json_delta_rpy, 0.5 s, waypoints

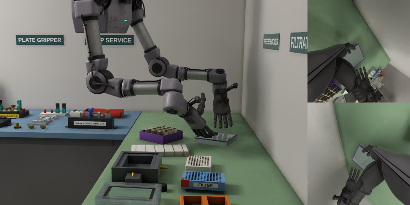R 505 -70 987, 34 93 17, 28 7 -96, 96, tips 15 -37 107, 29 132 104, 5 133 105, -19 133 102, -45 125 82. L 537 101 986, 5 -99 16, -25 15 96, 96, tips 15 38 106, 29 -132 104, 5 -133 106, -19 -133 102, -45 -125 82. Base. Camera 778 -1675 1290, -30 94 -16, 95 31 0

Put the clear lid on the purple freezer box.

{"right": {"position": {"x": -0.1, "y": 1.6, "z": -17.4}, "thumb": {"thumb_x": 0.0, "thumb_y": -0.8, "thumb_z": 0.0}, "index": {"index_x": -0.1, "index_y": 0.0, "index_z": -0.1}, "middle": {"middle_x": 0.0, "middle_y": 0.6, "middle_z": -0.1}, "ring": {"ring_x": 0.1, "ring_y": -0.7, "ring_z": -0.6}, "little": {"little_x": 0.3, "little_y": 0.5, "little_z": 0.1}}, "left": {"position": {"x": -0.3, "y": -1.8, "z": -16.9}, "thumb": {"thumb_x": 0.1, "thumb_y": 0.4, "thumb_z": -0.4}, "index": {"index_x": 0.3, "index_y": 0.4, "index_z": -0.3}, "middle": {"middle_x": 0.0, "middle_y": -0.2, "middle_z": -0.1}, "ring": {"ring_x": -0.4, "ring_y": -0.1, "ring_z": -0.1}, "little": {"little_x": -0.3, "little_y": -0.1, "little_z": -0.1}}}
